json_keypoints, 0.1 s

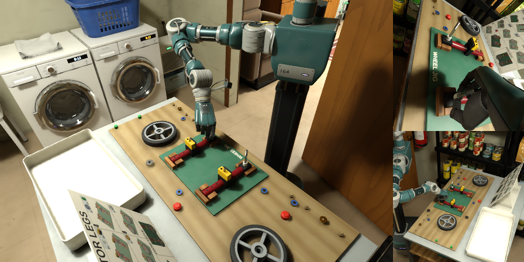R 387 -216 55, 0 0 -100, 82 57 0, 4, tips 18 33 107, 18 58 109, 6 45 63, -10 43 56, -22 42 51. Base. Camera 1060 118 703, -67 -39 -64, -47 88 -5
{"arm": {"points": [386.9, -215.4, 175.0, 377.3, -222.7, 55.0, 396.9, -209.0, 55.0], "thumb": [18.0, 32.7, 106.7], "index": [18.3, 57.8, 108.7], "middle": [6.3, 45.3, 62.6], "ring": [-10.0, 43.1, 55.7], "little": [-21.8, 41.7, 50.7]}, "base": [0.0, 0.0, 0.000]}

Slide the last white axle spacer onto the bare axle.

{"arm": {"points": [386.4, -214.9, 169.6, 378.4, -221.1, 49.6, 394.8, -209.6, 49.6], "thumb": [18.5, 42.4, 101.3], "index": [21.3, 44.8, 100.7], "middle": [6.4, 44.9, 62.9], "ring": [-10.4, 42.6, 55.8], "little": [-21.2, 41.3, 51.6]}, "base": [0.0, -0.1, 0.000]}
